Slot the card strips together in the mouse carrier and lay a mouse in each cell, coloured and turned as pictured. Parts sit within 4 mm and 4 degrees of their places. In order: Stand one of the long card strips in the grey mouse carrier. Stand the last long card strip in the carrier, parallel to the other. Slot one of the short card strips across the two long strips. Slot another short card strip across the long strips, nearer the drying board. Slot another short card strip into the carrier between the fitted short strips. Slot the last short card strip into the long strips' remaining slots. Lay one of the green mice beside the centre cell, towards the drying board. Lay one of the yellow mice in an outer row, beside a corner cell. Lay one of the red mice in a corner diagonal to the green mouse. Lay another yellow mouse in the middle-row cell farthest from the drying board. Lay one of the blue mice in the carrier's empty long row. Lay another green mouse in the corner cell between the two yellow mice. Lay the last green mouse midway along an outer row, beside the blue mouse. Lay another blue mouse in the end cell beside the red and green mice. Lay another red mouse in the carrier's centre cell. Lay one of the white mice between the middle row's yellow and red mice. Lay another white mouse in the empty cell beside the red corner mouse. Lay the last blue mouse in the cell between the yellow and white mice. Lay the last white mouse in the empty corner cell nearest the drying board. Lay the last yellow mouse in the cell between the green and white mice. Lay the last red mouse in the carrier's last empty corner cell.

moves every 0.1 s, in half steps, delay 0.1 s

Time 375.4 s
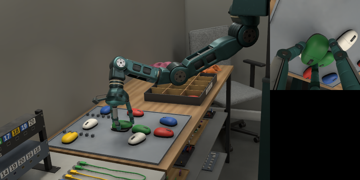C519 R474651600505600507526491596067t500467660i538522664m459524664e539609621

R489510655499478498500
R490510652503474503500
R492510652504472507500
R492510652509468508500
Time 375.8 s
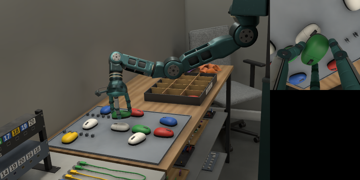C519 R472653633503600509509491599067t500467660i538522664m459524664e537607640

R492508652514464510500
R494506649519456515500
R494506649525448517500
R495502649531440517500
